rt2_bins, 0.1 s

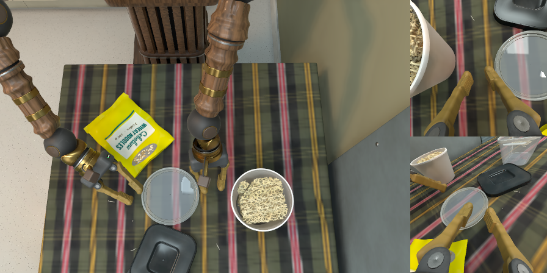R 661 -61 50, 50 74 -44, 60 -67 -45, 25. L 640 138 41, 48 9 -87, 17 -98 0, 25. Camera 800 128 961, -30 -1 -95, 0 100 -1

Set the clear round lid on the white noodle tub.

0 128 128 128 128 128 128 192 128 128 128 128 127 129 191
